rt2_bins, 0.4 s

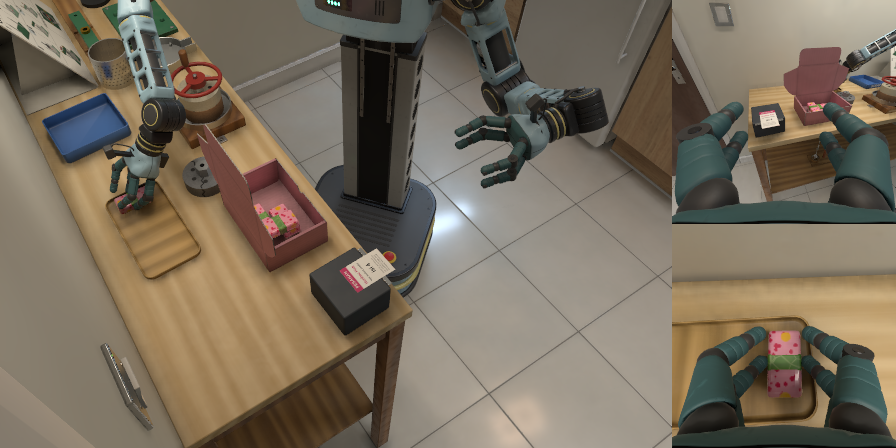R 581 -381 36, 48 -39 -79, -63 -78 0, 37, tips 19 -26 131, 19 27 131, -19 28 131, -19 -27 131. L 425 332 253, 62 -76 -18, -78 -63 -2, 83, tips 19 49 132, 19 -50 132, -19 -50 132, -19 50 132. Base. Camera 1208 369 1070, -55 -22 -81, -34 94 -2

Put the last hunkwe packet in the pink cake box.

0 120 132 150 128 128 128 181 128 127 128 128 129 128 128 128 128 128 127 128 174 87 139 173 137 94 142 128 117 128 128 138 128 128 138 128 128 118 128 128 128 128
